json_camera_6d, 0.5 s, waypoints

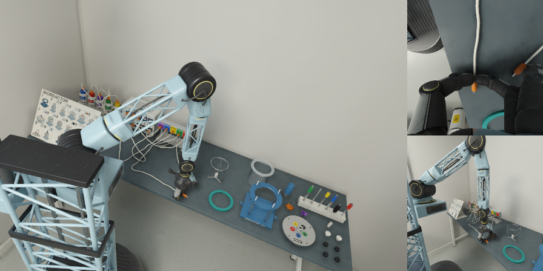R -122 328 1498, -15 73 67, 52 -52 68, 0, tips 0 -14 158, 30 115 165, 0 9 160, -30 113 166. Base. Camera 2015, 17 -76 -62
{"arm": {"position": [-0.122, 0.328, 1.498], "rotation": [-0.841, -0.448, 0.304, 0.521, -0.519, 0.677], "gripper": 0.000, "thumb": [0.000, -0.014, 0.158], "index": [0.030, 0.115, 0.165], "middle": [0.000, 0.009, 0.160], "ring": [-0.030, 0.113, 0.166]}, "base": [0.000, 0.000, 0.000]}

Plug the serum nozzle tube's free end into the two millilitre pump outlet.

{"arm": {"position": [-0.116, 0.302, 1.478], "rotation": [-0.847, -0.442, 0.296, 0.512, -0.529, 0.676], "gripper": 0.000, "thumb": [0.000, -0.010, 0.156], "index": [0.030, 0.120, 0.162], "middle": [0.000, 0.004, 0.157], "ring": [-0.030, 0.117, 0.163]}, "base": [0.000, 0.000, 0.000]}
